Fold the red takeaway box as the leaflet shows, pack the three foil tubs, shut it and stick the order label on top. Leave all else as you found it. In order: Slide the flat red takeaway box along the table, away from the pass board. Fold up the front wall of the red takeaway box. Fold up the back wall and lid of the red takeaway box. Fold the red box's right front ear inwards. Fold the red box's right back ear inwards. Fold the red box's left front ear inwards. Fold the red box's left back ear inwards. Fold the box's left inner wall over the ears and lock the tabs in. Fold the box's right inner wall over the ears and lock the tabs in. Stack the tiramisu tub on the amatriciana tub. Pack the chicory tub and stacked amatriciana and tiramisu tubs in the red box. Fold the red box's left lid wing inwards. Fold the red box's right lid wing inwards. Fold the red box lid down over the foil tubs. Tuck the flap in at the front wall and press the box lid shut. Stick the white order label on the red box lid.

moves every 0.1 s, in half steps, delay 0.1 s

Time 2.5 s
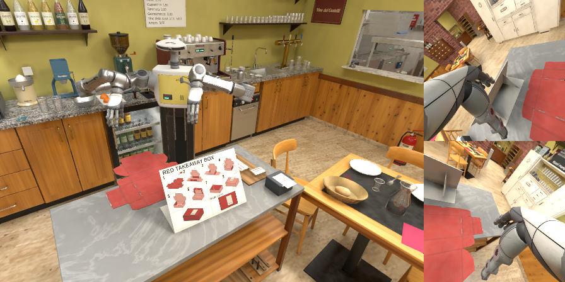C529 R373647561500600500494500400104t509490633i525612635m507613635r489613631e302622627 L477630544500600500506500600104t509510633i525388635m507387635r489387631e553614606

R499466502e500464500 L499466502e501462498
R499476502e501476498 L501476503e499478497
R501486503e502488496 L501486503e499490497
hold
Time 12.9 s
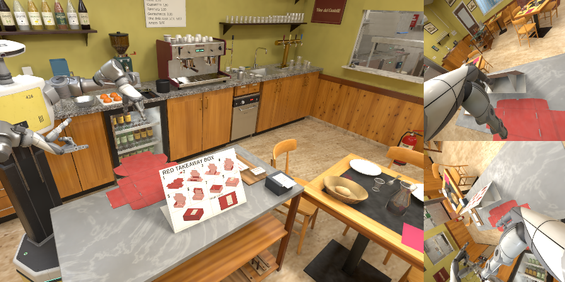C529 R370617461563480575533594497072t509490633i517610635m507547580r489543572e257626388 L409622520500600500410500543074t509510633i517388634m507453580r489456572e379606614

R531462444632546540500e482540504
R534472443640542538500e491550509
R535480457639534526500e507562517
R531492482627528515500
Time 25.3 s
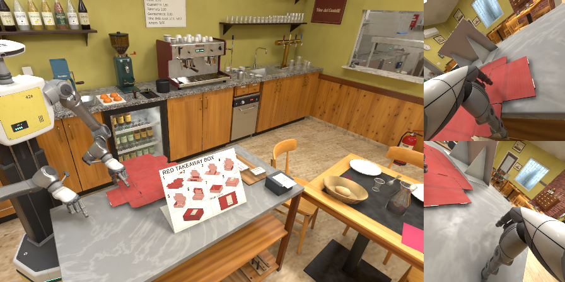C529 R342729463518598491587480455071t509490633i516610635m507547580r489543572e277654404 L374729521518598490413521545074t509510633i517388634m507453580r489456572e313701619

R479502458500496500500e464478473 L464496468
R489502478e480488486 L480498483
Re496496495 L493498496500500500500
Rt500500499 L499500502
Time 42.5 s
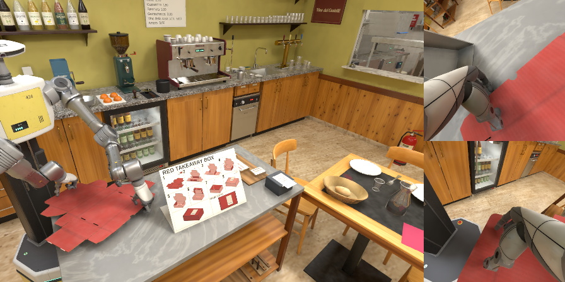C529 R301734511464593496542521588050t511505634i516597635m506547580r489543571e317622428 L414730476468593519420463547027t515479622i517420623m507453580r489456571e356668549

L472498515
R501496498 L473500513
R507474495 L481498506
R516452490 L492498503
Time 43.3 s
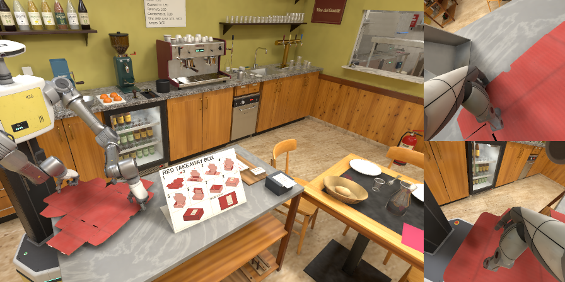C529 R310724506467594496543519588050t511505634i516596636m506547580r489543571e315610425 L408730480468593519420462547027t515479622i517420623m507453580r489456571e354674555

R586492441504500484500
R586492441502500483500
R585494443502498483500 Li500500501
R585494443502498483500
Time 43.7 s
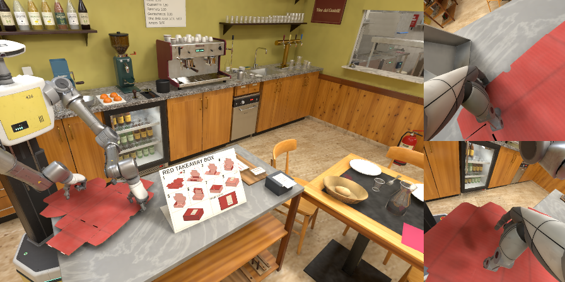C529 R329722493478598498544512589050t511505634i517597635m506547580r489543571e309606417 L408730480468593519420462547027t515479622i517420623m507453580r489456571e354674556

R586494441502500483500
R585492443502500483500
R585494443502498483500
R582500445502498483500 Li500500499
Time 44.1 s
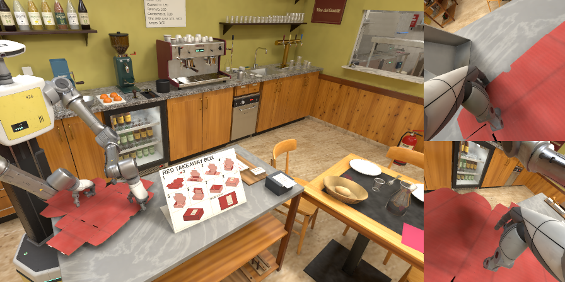C529 R348721480490600500544505590050t511505634i517597635m506547580r489543571e305607412 L408730480468593519420462547027t515479622i517419624m507453580r489456571e354674556

R565530461503500486500
R544556480501500489500
R521558495 Li500501500
R506542501
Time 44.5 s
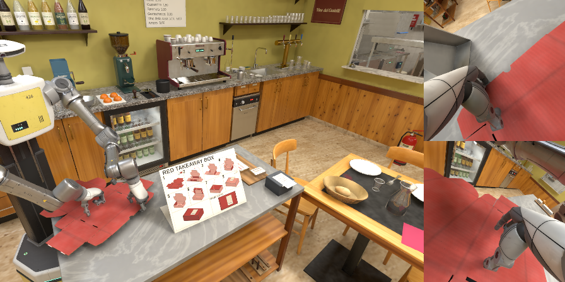C529 R363727471499600501543499590050t511505634i517597635m506547580r489543571e303616411 L408730480468593519420462547027t515479622i517419623m507453580r489456571e353674556

R499522502
hold
hold
Rt500503500i499500501 L487474503497500496500i500504498
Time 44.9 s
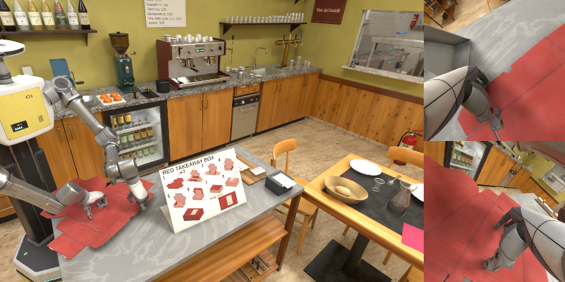C529 R364730471500600500543500590052t511504634i517596635m506547580r489543571e304620412 L407730480467593519420462547028t515479622i516417624m507453580r489456571e353673555

L471452508495502493500i500504498
L461448516492502489500i500506498
Rt501504500 L453456521491500487500i501508498
Rt501505501 L445468524492500485500i501510498
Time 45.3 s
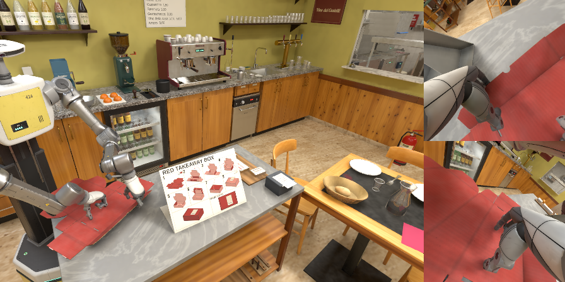C529 R364730471501600501543499590052t511503633i517596636m506547580r489543571e304620412 L403723481472595516419468549029t515479622i516414624m507453580r489456571e352678562

L441482528492500485500e472540555
Ri498501500 L439500527490502484500i501511497
Rt501505501 L440514530489502486500
Ri499501500 L443528527491500487500i501510497
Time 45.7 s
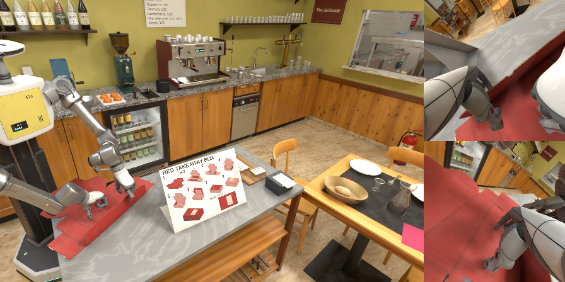C529 R364730471501600501543499590051t511504634i517596636m506547580r489543571e304620412 L392719486484598510416482550028t515479622i516418624m507453580r489456571e346687574

Rt501508500i500496500m500500499r500500499 L454538524493500487500
R497520501t501513500i500489500m500500496r500500497 L472530515
Rt501520499i501483499 Li501507499
Rt501518500i500485500m500500497r500500497 L491516504i501510500
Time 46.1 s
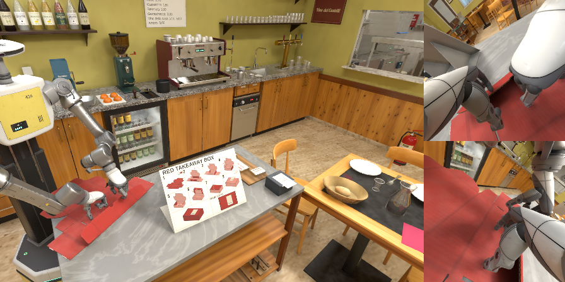C529 R364730471501600501543499590051t511504634i517596636m506547579r489543570e304620412 L384723490494600503414493551028t515479622i517418622m507453580r489456571e337694582

Rt501514500i500489500m500500497r500500497
Rt500508500i500495500m500500497r500500497
Rt500505500i500498500m500500497r500500497 L493516505i501511500
R500500500t500504500i499500500m500500497r500501497
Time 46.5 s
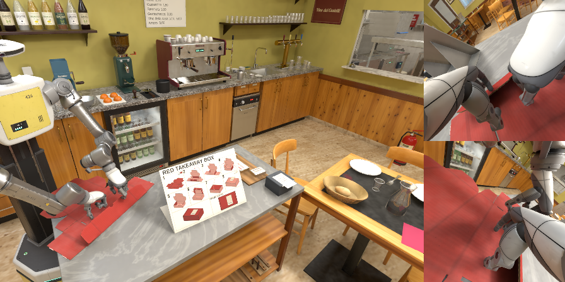C529 R364730471501600501543499590046t512507634i517591635m507547574r489543566e304620412 L384723490494600503414493551028t515479622i516417622m507453580r489456571e337694583

Rt500504500 Li501512500
Rt500502500r500501500
Rt499501500 Li500503502
Rm500500501 Li500502502
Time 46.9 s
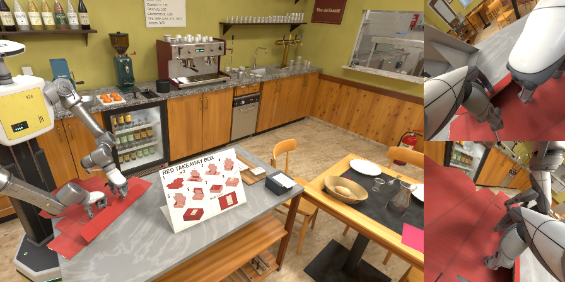C529 R365730470501600501543499590043t512510634i516591635m507547572r489544563e304620412 L384724490493600503414493551024t515479622i518426622m507453580r489456571e337694583

R499498502t499501500 Li499501502
R499498502i501500500 Li499500501
hold
Rt499500500 Li499498501
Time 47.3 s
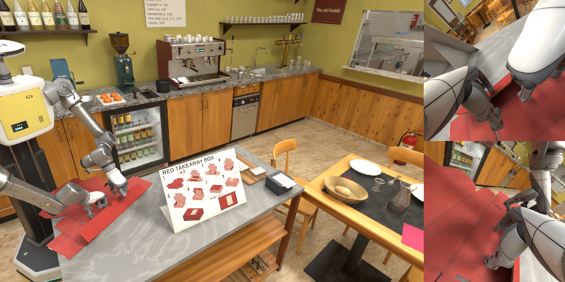C529 R365730470501600501543499590042t512511634i516591635m507547572r489545564e304620412 L384724490493600503415493551024t515479622i517425623m507453580r489456571e337694583

Rt499500500r500500501 L499508502t500499500i499498502
Rt499498500i500502500m500500502r500500502 L519492494503500504500t499503501i498493503
Rt499495500i500505500m500500505r500499505 L540476482t499506504i498488506
Rt499493500i500507500m500500507r500499506 L553470475503500504500t498509507i499484508
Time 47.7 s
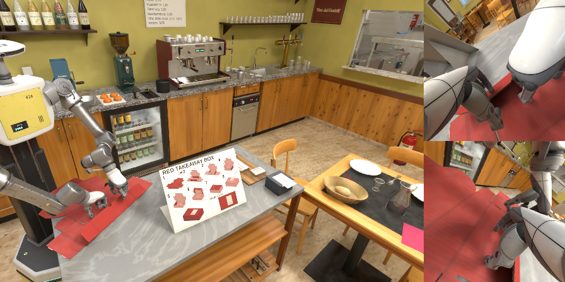C529 R364730471501600501543499590043t512510634i517591635m507547573r489545565e304620412 L385723490492600504415491551026t515479622i517422624m507453580r489456571e338694582

Rr500499505 L556468479t497514509i500482509
Rm500500503 L544446502496504498500t498510507
L528426532488508496500t498510504i501493502
L520442566484514501500t499508501i501495500
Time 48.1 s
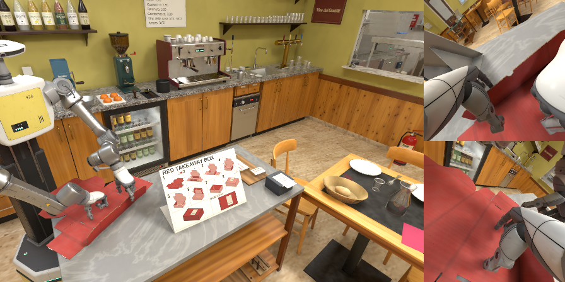C529 R365730470500600501543499590053t511504634i517598636m507547580r489543571e304620412 L396715486491599505415490552051t512493632i516400635m507453580r489456571e346687576

L519474590478522507500t498509500i500493500
L521490600477526511500t498510500i500491500e501494617
L516494600476526512500t499508500i500493499e495490616
L501500595472522511500t499506499
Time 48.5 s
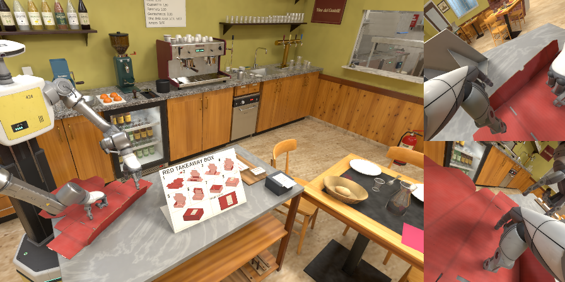C529 R364730471501600501543499590053t511503634i517598635m506547580r489543571e304620412 L401708502487599492424496565067t510505634i516391635m507453580r489456571e347687596

R496496498 L481506589468516510500
R494484490504508505500 L456514577466508510500
R491474482511516510500 L440520564464500509500
R493478474515522514500 L430524554462494508500
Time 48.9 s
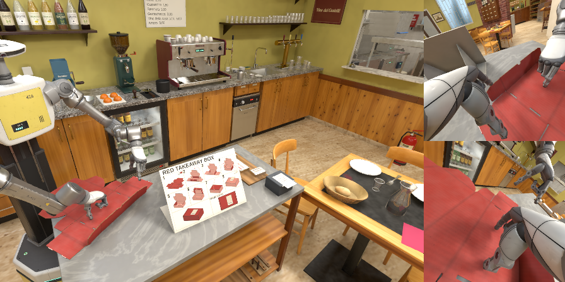C529 R364729470499600502545499589053t511503634i517598635m506547580r489543571e303619411 L397708520478594473433506574073t509510633i516389635m507453580r489456571e338688619

R496490469518526518500 L424526547464490509500
R499496466520528519500 L422528543463490510500
R500498464518528518500 L422530543463490510500
R499498466518528518500 L421530545464490509500e379512539
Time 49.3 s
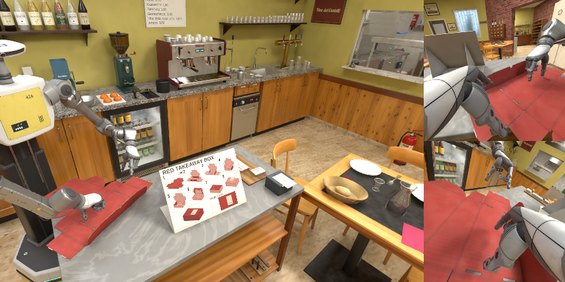C529 R363726464489598516561494579053t511503634i517598635m506547580r489543571e299619408 L382713530476582448428521566074t509511633i516389635m507453580r489456571e314694633

R498498465518528518500 L421530545464490509500
R497498467518526518500 L422530543464490509500
R498498465518528518500 L422532543464490509500e404484534
R499498466517528520500 L422532543464490509500e404488516
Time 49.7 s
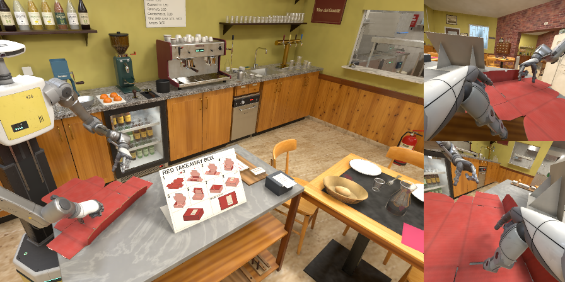C529 R363725458480593532576494564053t511503634i517598635m506547580r489543571e296621405 L366718539476563427422532553074t509511633i516389635m507453580r489456571e289694642

R498498465517528520500 L422530543464490509500e397498490
R497498467518528518500 L423528541462492508500e395508464
R497502467516526517500 L421528540462492508500
R498510470517524515500 L421530540462492508500
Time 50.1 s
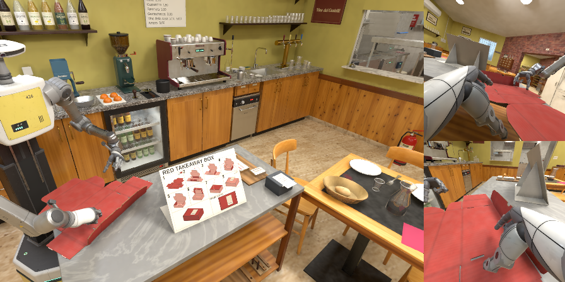C529 R362725451476584548589499546053t511503634i517598635m506547580r489543571e293622403 L350724548480541411416540537074t509511633i516389635m507453580r489456571e266693642

R498520474513522514500 L422536539464492509500
R497532485507514508500 L425556532468494506500
R497536496 L433576522475496505500e485514459
R499526502500500500500 L450594510485500503500e521518477
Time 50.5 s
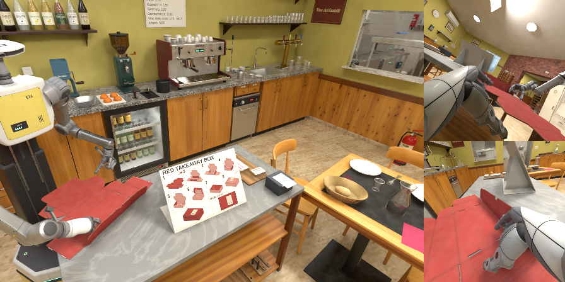C529 R362729446477577560594504533053t511503634i517598635m506547580r489543571e292628403 L334731556485516402412542520074t509511633i516389635m507453580r489456571e247695629

L468596502e538524479
Ri499500500 L484562496
Rt500502501 L494522495
Rt500503501i498501500
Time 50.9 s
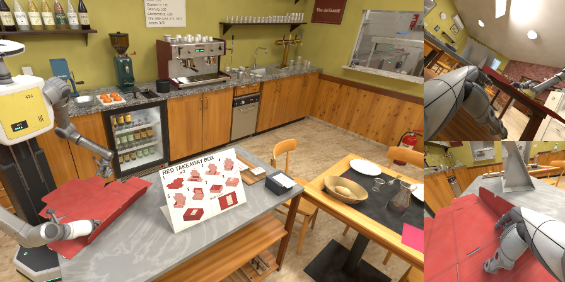C529 R362730446476576560595504532055t511501633i517597636m506547580r489543571e292630404 L327748558486509401411543516074t509511633i516389635m507453580r489456571e252699624

Rt501504501i498502500
hold
Rt500502500i498500500
Rt500507500i499494500m500500499r500500499 L501500498
Rt500513500i499488500m500500496r500500497 L503500499
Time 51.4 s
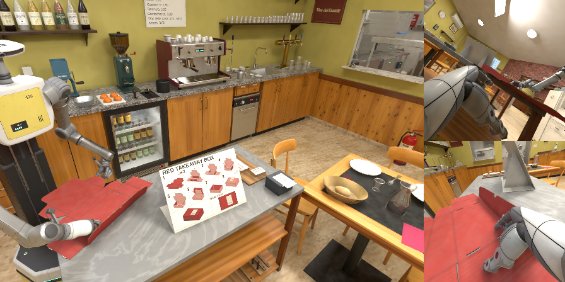C529 R362730446476576560595504532055t511502634i517598636m506547580r489543571e292630404 L326749557485509402411542517074t509511633i516389635m507453580r489456571e252699624

Rt501517501i500484500
Rt501515501i500488500m500500497r500500497
Rt501512500i499496500m500500497r500500497
Rt500508500i498503500m500500497r500500497
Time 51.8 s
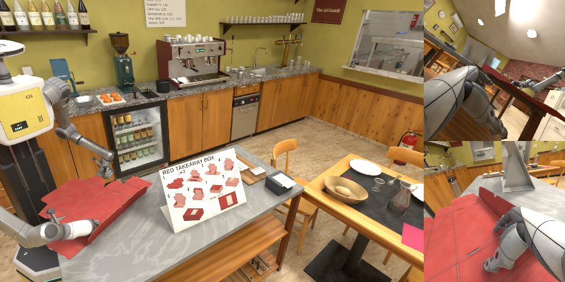C529 R362730446476576560595504532049t511503634i518588636m507547576r489543568e292629404 L327749557485510402411542518074t509511633i516389635m507453580r489456571e252699624

Rt500505500i498505500m500500497r500500497 L491498482
Rt500504501i498506500r500501498 L477496448500498500500
Rt500503501i498507500m501500500r500501500 L468496423
Rm500500502r500501502 L464496417500498500500e472500463
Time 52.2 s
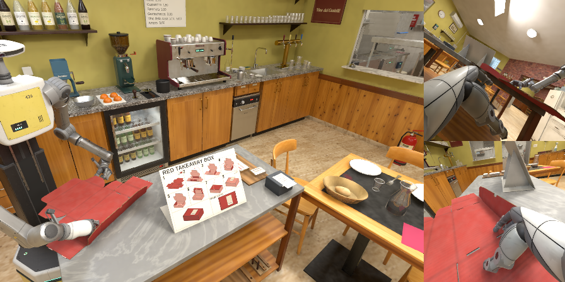C529 R362730446476576560595504532048t511503634i518588636m507547573r489544565e292629404 L325749552485510402411542517074t509511633i516389635m507453580r489456571e250699621

Rt500502500i498508500m500500503r500500503 L468488421500498500500e480496487
Rt500501500m500500503 L475474431e479492498
Ri498508499m500500503r500499502 L483454453e472486506
Rr500500502 L497432476503498499500e471478526
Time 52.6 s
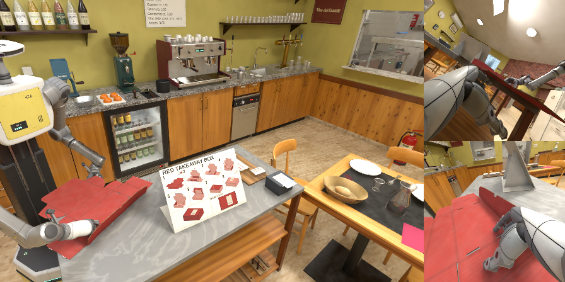C529 R362730446476576560595504532048t511504634i518589636m507547576r489544567e293629404 L318746536487509401411542516074t509511633i516389635m507453580r489456571e245699617

Rr500500502 L512418490e484476545
Rt500501500m500500501 L522416491503498499500e496480547
L531420489503498499500e509486540
Rm500500501 L538424483503498499500i501495498e519492537
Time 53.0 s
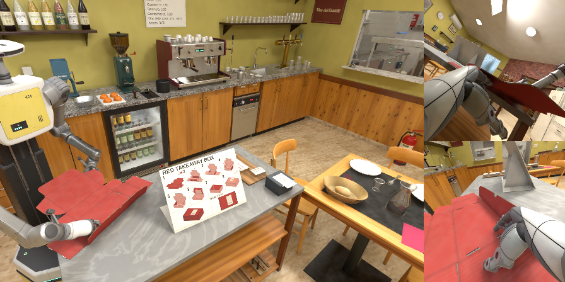C529 R362730446476576560595504532050t511503634i518592636m507547578r489544569e293629404 L319730532488512401411542516073t509511633i516391635m507453580r489456571e241694625

L544428480503498499500i501494498e535500536
L550434476503498499500i501492497e551504537
L557440475503496499500i501491497e570506538
Rr500500501 L564448472503496499500i500491497e592508540
